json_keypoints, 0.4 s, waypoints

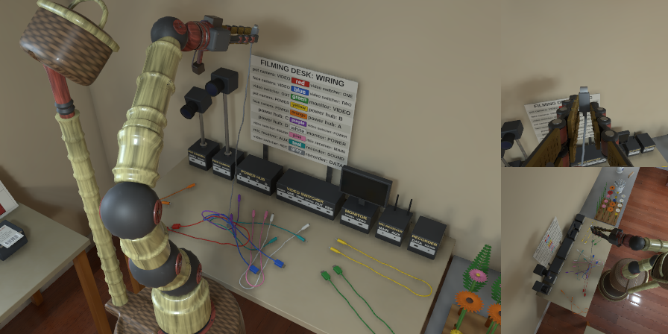R 458 34 1711, 93 -17 -34, -18 -98 0, 16. Base. Camera -596 -626 2271, 66 41 -63, 52 -85 -1
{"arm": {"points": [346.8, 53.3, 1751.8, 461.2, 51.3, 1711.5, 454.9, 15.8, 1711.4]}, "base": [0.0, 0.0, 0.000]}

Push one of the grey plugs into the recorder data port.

{"arm": {"points": [356.7, 18.2, 1758.2, 467.5, -5.2, 1717.2, 461.6, -24.3, 1717.2]}, "base": [-0.2, -0.1, 0.000]}
